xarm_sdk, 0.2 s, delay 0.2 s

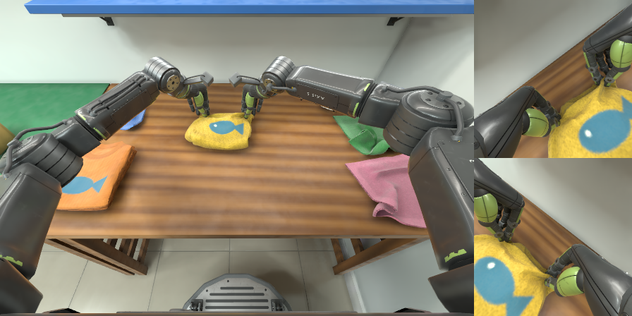R 648 -31 40, -3 17 -99, 98 22 0, 0, tips 16 38 125, 22 52 126, 8 51 126, -13 47 121, -28 49 109. L 648 107 42, -3 -18 -98, -98 20 -1, 0, tips 15 -42 124, 21 -50 125, 6 -50 126, -13 -47 121, -28 -49 109. Base. Head 0 52. Camera 99 0 488, 62 0 -78, 0 -100 0
right.set_servo_cartesian([648.2, -31.4, 40.0, 179.8, -9.8, 102.6])
right.set_gripper_position(0)
right.move_thumb(16.2, 38.1, 124.9)
right.move_index(22.0, 51.7, 126.1)
right.move_middle(8.3, 51.2, 125.7)
right.move_ring(-12.7, 46.7, 121.2)
right.move_little(-27.5, 48.8, 109.3)
left.set_servo_cartesian([648.2, 107.2, 42.1, -179.5, -10.3, -101.6])
left.set_gripper_position(0)
left.move_thumb(14.9, -41.9, 124.3)
left.move_index(21.2, -49.7, 125.4)
left.move_middle(6.1, -49.5, 126.0)
left.move_ring(-12.6, -47.0, 121.5)
left.move_little(-27.9, -49.1, 109.4)
base.move(0.0, 0.0, 0.0)
head.move(-0.1, 51.5)

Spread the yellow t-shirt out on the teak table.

right.set_servo_cartesian([647.5, -31.7, 41.7, 179.6, -9.8, 102.6])
right.move_thumb(21.4, 80.6, 100.3)
right.move_index(18.2, 26.2, 112.9)
right.move_middle(4.7, 38.5, 118.7)
right.move_ring(-12.7, 46.6, 121.2)
right.move_little(-27.4, 48.7, 109.3)
left.set_servo_cartesian([647.0, 107.1, 43.1, -179.3, -10.3, -101.6])
left.move_thumb(21.0, -81.7, 99.6)
left.move_index(18.7, -26.3, 113.9)
left.move_middle(4.7, -36.3, 118.6)
left.move_ring(-12.6, -47.1, 121.5)
left.move_little(-27.7, -49.8, 109.4)
base.move(0.0, 0.1, 0.0)
head.move(0.1, 51.5)
